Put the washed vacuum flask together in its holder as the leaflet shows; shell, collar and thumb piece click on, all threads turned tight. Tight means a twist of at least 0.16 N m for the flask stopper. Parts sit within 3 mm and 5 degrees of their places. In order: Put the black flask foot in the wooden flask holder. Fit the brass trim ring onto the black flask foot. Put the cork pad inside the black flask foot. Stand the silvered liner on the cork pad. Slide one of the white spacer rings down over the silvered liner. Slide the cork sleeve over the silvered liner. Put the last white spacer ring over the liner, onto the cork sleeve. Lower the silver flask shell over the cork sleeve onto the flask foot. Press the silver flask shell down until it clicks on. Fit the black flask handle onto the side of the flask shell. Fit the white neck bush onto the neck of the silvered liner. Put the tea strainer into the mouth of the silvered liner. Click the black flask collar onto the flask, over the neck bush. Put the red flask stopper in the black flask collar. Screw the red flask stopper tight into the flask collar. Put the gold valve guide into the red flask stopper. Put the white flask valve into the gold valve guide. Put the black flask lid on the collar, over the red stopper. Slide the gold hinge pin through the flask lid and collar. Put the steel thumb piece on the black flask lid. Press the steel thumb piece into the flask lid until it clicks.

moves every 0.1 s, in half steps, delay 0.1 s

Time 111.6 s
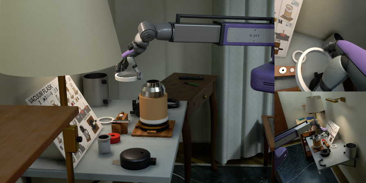C516 R486610705500600499428501569093t515481618i522611615m504612618r488610617l471603597e533563695

R591458439498496499500
R584470442498496499500
R574490450499496497500
R545524470501496498500
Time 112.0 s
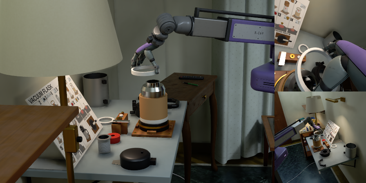C516 R504602691500600499426501567093t515481618i522611615m504612618r487610617l471603597e550556685

R519552489500496500500
R503556499
R501542503
R502524501m500496502r501498501
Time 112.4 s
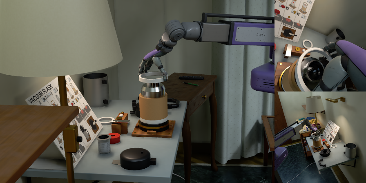C516 R510610687501600500424501565093t515481618i522611615m504612618r487610617l471603597e556563682

hold
R502498501
hold
hold
